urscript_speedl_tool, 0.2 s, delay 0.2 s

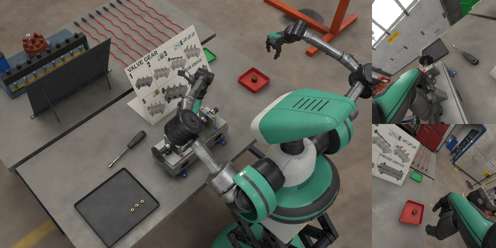R 364 1155 1270, 0 100 0, -43 0 90, 23, tips 15 21 125, 15 73 125, 6 44 74, -10 40 66, -21 39 59. L -25 1249 960, 0 100 0, 62 0 79, 2, tips 18 -33 106, 18 -57 109, 6 -44 74, -10 -40 66, -21 -39 60. Base. Camera 1404, -1 80 61, 100 2 0

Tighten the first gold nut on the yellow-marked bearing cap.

speedl(in_tool([0.000, 0.000, 0.000, 0.00, 0.00, 0.00]), a=5) # right
rq_move(195) # right
set_thumb([0.000, 0.000, 0.000]) # right
set_index([0.000, 0.000, 0.000]) # right
set_middle([0.000, 0.000, 0.000]) # right
set_ring([0.000, 0.000, 0.000]) # right
set_little([0.000, 0.000, 0.000]) # right
speedl(in_tool([0.000, 0.000, 0.000, 0.00, 0.00, 0.00]), a=5) # left
rq_move(254) # left
set_thumb([0.005, -0.021, -0.012]) # left
set_index([0.005, 0.014, -0.007]) # left
set_middle([0.000, 0.000, -0.008]) # left
set_ring([0.000, 0.000, -0.008]) # left
set_little([0.001, 0.000, -0.010]) # left
set_base([0.000, 0.000, 0.00])
